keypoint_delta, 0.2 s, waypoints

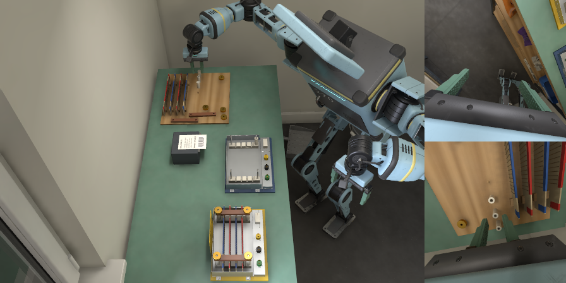R -166 1361 1614, 0 100 0, -100 0 4, 31. L 365 1243 828, 0 100 1, -65 -1 76, 110. Base. Camera 1445, -5 76 65, 100 7 0

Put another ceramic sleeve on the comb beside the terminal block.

R500512501499500501499500500 L500500500 B500500500
